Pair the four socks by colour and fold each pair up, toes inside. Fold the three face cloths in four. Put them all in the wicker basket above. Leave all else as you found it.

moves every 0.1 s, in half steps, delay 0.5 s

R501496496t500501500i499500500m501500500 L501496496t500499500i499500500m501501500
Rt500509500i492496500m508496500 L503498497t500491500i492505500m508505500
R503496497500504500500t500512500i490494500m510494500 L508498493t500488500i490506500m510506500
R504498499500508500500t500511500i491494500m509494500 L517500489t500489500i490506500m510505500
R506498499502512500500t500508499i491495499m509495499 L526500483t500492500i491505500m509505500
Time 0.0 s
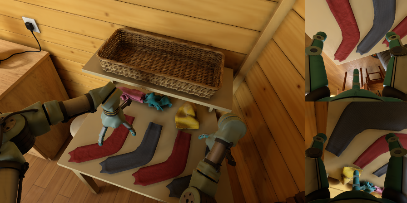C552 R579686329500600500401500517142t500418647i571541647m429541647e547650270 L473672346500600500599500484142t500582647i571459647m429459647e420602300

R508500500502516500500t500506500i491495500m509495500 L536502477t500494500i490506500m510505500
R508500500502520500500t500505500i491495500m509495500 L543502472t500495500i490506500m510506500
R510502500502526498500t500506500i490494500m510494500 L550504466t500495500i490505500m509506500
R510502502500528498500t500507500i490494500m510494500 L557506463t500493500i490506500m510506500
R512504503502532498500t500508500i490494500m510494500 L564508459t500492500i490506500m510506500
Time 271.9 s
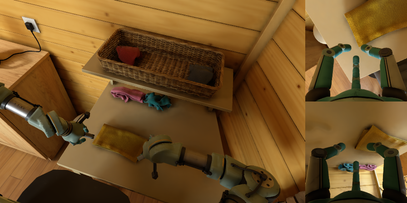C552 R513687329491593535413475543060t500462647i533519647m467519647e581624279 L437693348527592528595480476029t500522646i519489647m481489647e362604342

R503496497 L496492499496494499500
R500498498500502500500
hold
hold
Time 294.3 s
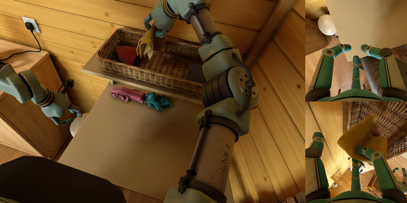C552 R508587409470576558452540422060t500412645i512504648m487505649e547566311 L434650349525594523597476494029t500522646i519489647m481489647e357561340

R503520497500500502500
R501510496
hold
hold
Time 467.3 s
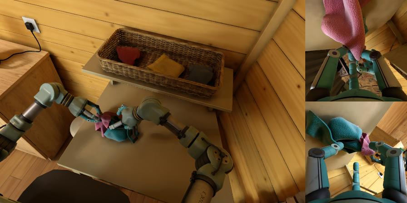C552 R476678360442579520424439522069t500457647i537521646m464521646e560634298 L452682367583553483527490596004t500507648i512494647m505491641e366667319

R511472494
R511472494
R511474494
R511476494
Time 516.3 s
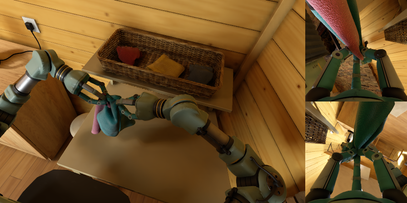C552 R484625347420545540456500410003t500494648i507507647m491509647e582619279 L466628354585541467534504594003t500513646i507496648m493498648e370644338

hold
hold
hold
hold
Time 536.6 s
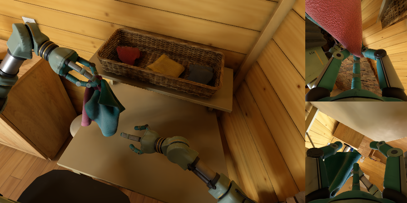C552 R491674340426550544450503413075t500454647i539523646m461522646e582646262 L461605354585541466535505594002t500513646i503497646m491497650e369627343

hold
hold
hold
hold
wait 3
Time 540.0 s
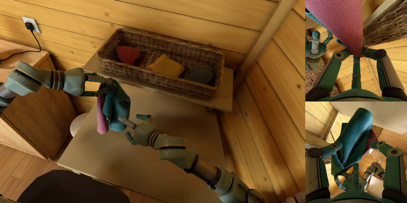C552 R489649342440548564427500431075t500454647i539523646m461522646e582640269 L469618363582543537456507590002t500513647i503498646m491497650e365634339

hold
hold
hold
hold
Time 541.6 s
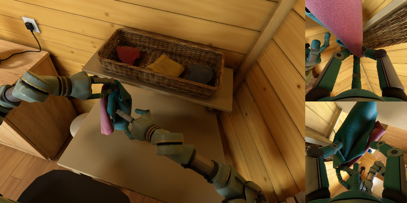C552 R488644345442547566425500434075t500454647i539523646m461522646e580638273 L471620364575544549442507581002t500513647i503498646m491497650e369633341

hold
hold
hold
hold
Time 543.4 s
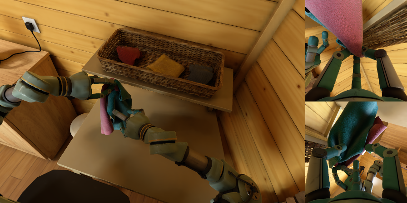C552 R482643345441547566426500433055t500464646i530518646m470517645e577639278 L471620364575544549442507581002t500513647i503498646m491497650e369633341

R481502510502482502500
R489500506
R496498501
R498498498500498500500
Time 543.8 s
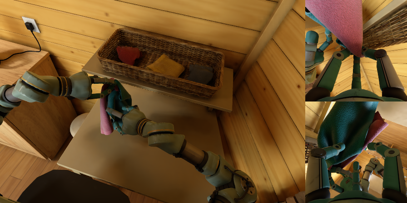C552 R477644348433546558435500424062t500461646i534519647m466519647e574639281 L471620364575544549442507581002t500513647i503498646m491497650e369633341

hold
hold
hold
R494496499t500505500i495497500m505497500
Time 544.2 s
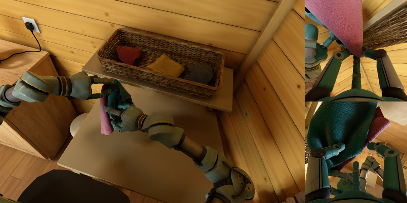C552 R473645350427545551443500418062t500461646i534519647m466519647e573638283 L471620364575544549442507581002t500513647i503498646m491497650e369633341

R490496500
R485494501t500505500i495497500
R485496503t500505500i496498500m504498500
R489496504502506502500t500508498i489494497m511494497
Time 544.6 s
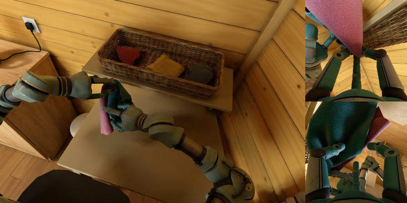C552 R473645350426545551443500418062t500461646i534519647m466519647e573638283 L471620364575544549442507581002t500513647i503498646m491497650e369633341

R493496505503512503500t500502500i498499500m502499500
R499496506505522505500t500505499i493496498m507496498
R501494506507528508500t500510497i488493495m511493495
R501496506507528508500t500509498i489494496m510494496
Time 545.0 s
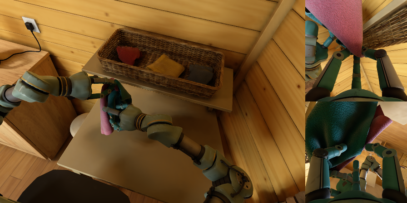C552 R472644350426545551443500418051t500467646i529517647m471517647e572638284 L471620364575544549442507581002t500513647i503498646m491497650e369633341

R501496506507524508500t500504499i495497499m504498499
R501496504t500500501i501501502m499501502
R500496500502508502500t500498502i503502503m497502503
Ri503502502
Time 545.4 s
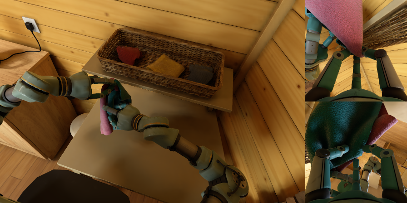C552 R471644352430543557437500422035t500473645i522513645m478513645e570640285 L471620364575544549442507581002t500513647i503498646m491497650e369633341

hold
Rm499501501
Ri501500501m499501501
Rt500507498i493495497m507496497
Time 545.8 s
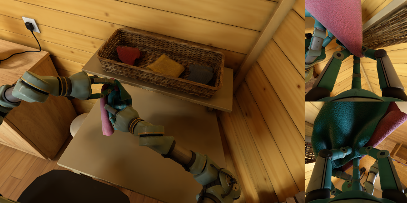C552 R471644354436538567428500431021t500479644i515509644m484509644e567647284 L471620364575544549442507581002t500513647i503498646m491497650e369633341

Rt500518492i479487487m522487487
Rt500528484i467481474m533481474
Rt500526483i470483473m530483473
Rm528484475
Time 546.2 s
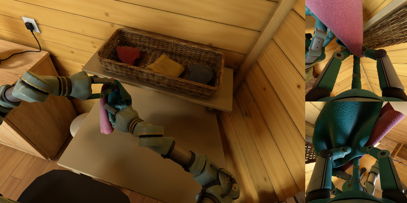C552 R471644354436538567427500431026t500478646i517510645m482510645e567647284 L471620364575544549442507581002t500513647i503498646m491497650e369633341

hold
Rm528484475
hold
hold
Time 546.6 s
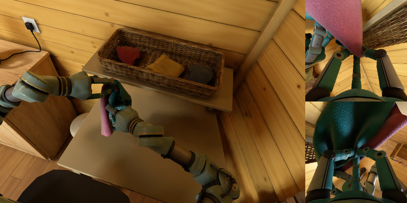C552 R471644354436538567427500431004t500488642i508504641m492504641e567647284 L471620364575544549442507581002t500513647i503498646m491497650e369633341

Ri471483474
hold
Rt500524484
hold
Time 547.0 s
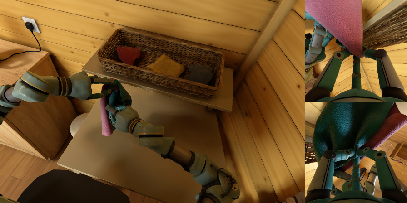C552 R471644354436538567427500431004t500488642i508504641m492505641e567647284 L471620364575544549442507581002t500513647i503498646m491497650e369633341

hold
hold
Rm529483474
hold
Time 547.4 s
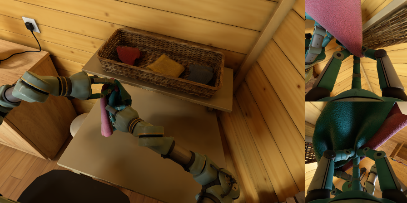C552 R471644354436538567427500431004t500488642i508504641m492504641e567647284 L471620364575544549442507581002t500513647i503498646m491497650e369633341

Ri470483473
hold
hold
Rt500525483
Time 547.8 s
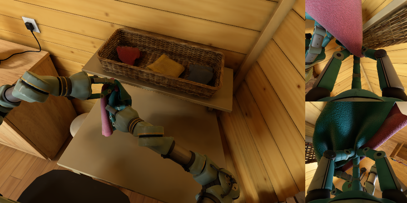C552 R471644354436538567427500431004t500488642i508504641m492505641e567647284 L471620364575544549442507581002t500513647i503498646m491497650e369633341

hold
hold
hold
hold
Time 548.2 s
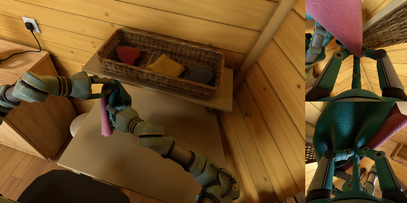C552 R471644354436538567427500431004t500488642i508504642m492504641e567647284 L471620364575544549442507581002t500513647i503498646m491497650e369633341

hold
hold
hold
hold
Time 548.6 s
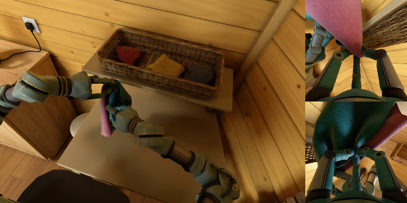C552 R471644354436538567427500431004t500488642i508504642m492504641e567647284 L471620364575544549442507581002t500513647i503498646m491497650e369633341

hold
hold
hold
hold
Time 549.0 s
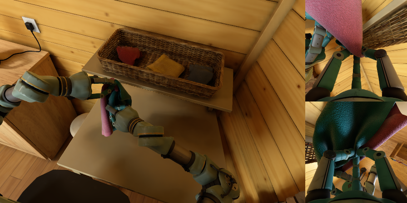C552 R471644354436538567427500431004t500488642i508504642m492504641e567647284 L471620364575544549442507581002t500513647i503498646m491497650e369633341

hold
hold
hold
hold
hold
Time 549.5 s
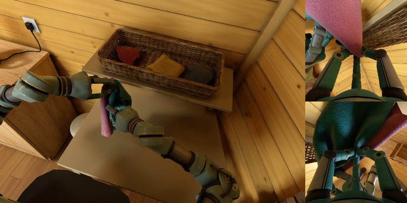C552 R471644354436538567427500431004t500488642i508504642m492504641e567647284 L471620364575544549442507581002t500513647i503498646m491497650e369633341

hold
hold
hold
hold
hold
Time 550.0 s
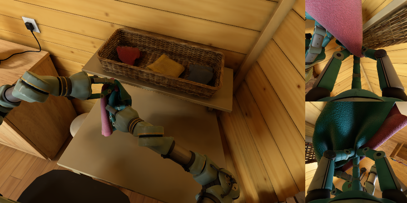C552 R471644354436538567427500431004t500488642i508504642m492504641e567647284 L471620364575544549442507581002t500513647i503498646m491497650e369633341

hold
hold
hold
hold
hold
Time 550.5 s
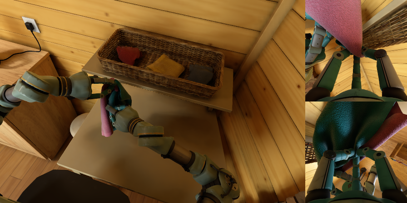C552 R471644354436538567427500431004t500488642i508504642m492504641e567647284 L471620364575544549442507581002t500513647i503498646m491497650e369633341

hold
hold
hold
hold
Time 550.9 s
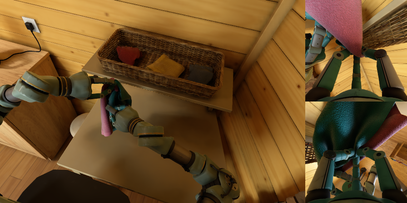C552 R471644354436538567427500431004t500488642i508504642m492504641e567647284 L471620364575544549442507581002t500513647i503498646m491497650e369633341

hold
hold
hold
hold
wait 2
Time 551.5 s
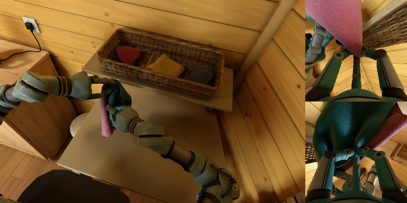C552 R471644354436538567427500431004t500488642i508504642m492504641e567647284 L471620364575544549442507581002t500513647i503498646m491497650e369633341

hold
R501502496
R501506494
R502514490
R501518486
R501518486
R501516488
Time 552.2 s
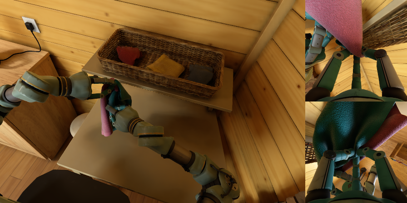C552 R471644354436538567427500431004t500488642i508504642m492504641e567647284 L471620364575544549442507581002t500513647i503498646m491497650e369633341

R500510492
hold
hold
hold
